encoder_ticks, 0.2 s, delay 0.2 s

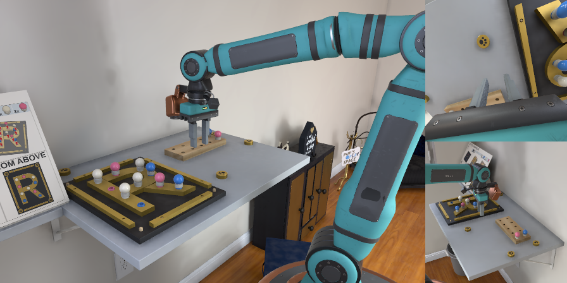R joints -6 -16 120 1 76 21, 479 46 92, 0 1 -100, 26 97 1, 34. Camera -68 849 437, 50 -80 -33, -85 -53 1
1981,1863,3415,2055,2915,2286,34

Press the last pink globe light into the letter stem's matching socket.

2174,1917,3370,2047,2903,2094,34
